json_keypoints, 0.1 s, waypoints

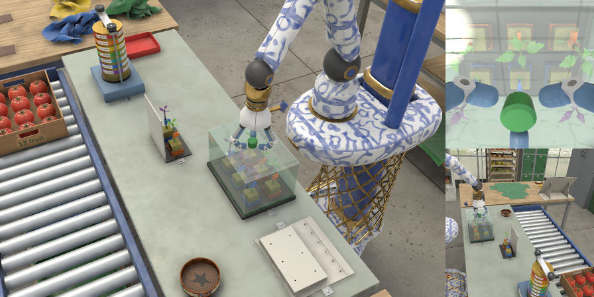R 396 66 163, 2 -1 -100, 50 86 0, 40, tips 0 -29 132, 24 13 132, -25 14 132. Base. Camera 909 907 1105, -32 -64 -70, -90 44 0
{"arm": {"points": [394.5, 68.0, 282.6, 381.2, 40.1, 162.8, 411.6, 92.4, 162.5], "thumb": [0.0, -29.0, 132.2], "index": [24.0, 13.1, 132.2], "middle": [-24.8, 13.7, 132.0]}, "base": [0.0, 0.0, 0.000]}

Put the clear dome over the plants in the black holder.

{"arm": {"points": [394.6, 67.8, 282.2, 380.0, 37.5, 162.4, 413.2, 94.5, 162.1], "thumb": [0.0, -31.0, 132.1], "index": [26.9, 15.1, 132.2], "middle": [-27.5, 16.0, 132.0]}, "base": [-0.1, 0.5, 0.000]}
